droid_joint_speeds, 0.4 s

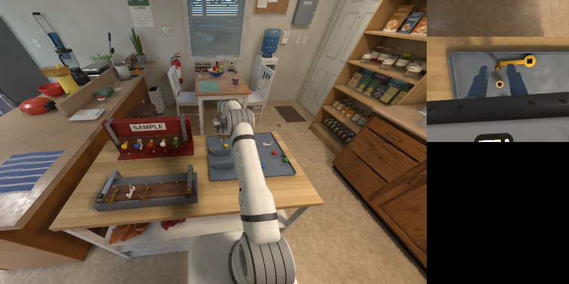R joints 1 61 56 1 52 -5, 820 -9 77, 20 1 -98, 6 -100 0, 30. Torso joints 554. Base. Camera 6 140 731, 73 -9 -68, -12 -99 0

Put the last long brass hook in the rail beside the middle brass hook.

[0.00, 0.06, 0.01, 0.00, -0.07, 0.00, 0.73, 0.000, 0.000, 0.000, 0.000]
